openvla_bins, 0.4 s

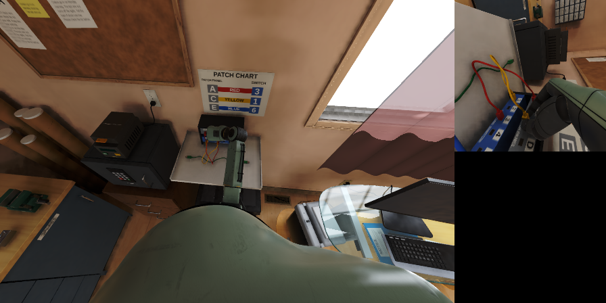R -64 -101 923, 5 -18 98, -100 -4 5, 1, tips 21 42 149, 21 70 151, 8 54 75, -14 51 67. Head -15 54. Camera 826, 0 -59 -81

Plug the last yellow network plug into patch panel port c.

128 126 130 130 125 124 0 128 132 126 128 123 125 128 128 128 128 128 128 128 128
